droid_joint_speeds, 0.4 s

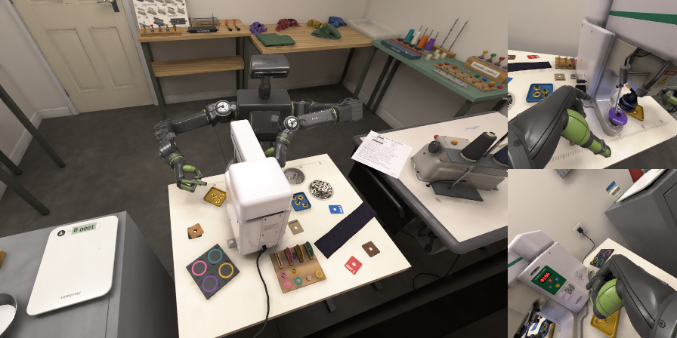R joints 65 71 -45 97 104 -31 66, 579 -287 861, 35 92 -17, 94 -35 0, 0, tips 21 44 80, 17 48 125, 6 44 74, -10 40 66, -22 39 60. L joints 124 28 -102 113 63 -50 134, 491 -68 833, 17 -75 -63, -98 -21 -2, 71, tips 15 11 123, 16 -106 124, 6 -43 74, -10 -41 66, -21 -39 60. Torso joints 53. Base. Camera 1119 -178 1515, -67 9 -73, 9 100 4

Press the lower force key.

[0.14, 0.03, -0.16, 0.19, -0.58, 0.06, 0.66, 1.00, 0.000, 0.000, 0.000, 0.000, 0.000, 0.000, 0.000, 0.000, 0.000, 0.000, 0.000, 0.000, 0.000, 0.000, 0.000, 0.05, 0.01, -0.02, 0.07, -0.09, -0.08, 0.00, 0.48, 0.001, -0.042, 0.004, -0.001, 0.031, 0.004, 0.000, 0.000, 0.000, 0.000, 0.000, 0.000, 0.000, 0.000, 0.000, 0.000, 0.000, 0.000, 0.000]
